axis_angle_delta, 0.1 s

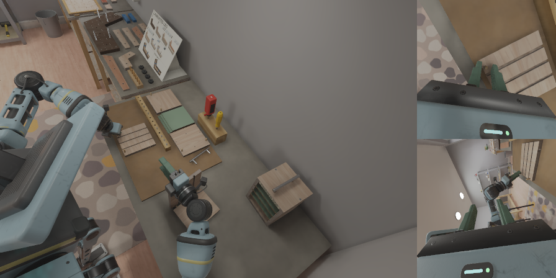R 501 -99 261, 0 100 0, -1 0 -100, 45. L 474 309 48, 30 27 -91, 67 -74 0, 22. Base. Camera 316 -453 944, 46 40 -79, 76 -65 11

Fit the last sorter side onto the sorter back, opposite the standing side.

right position: 0.0 0.0 0.0
left position: 0.0 0.0 -0.6; rotation: 0.33 -0.94 -0.12 0.2
base: 0.0 0.0 0.0
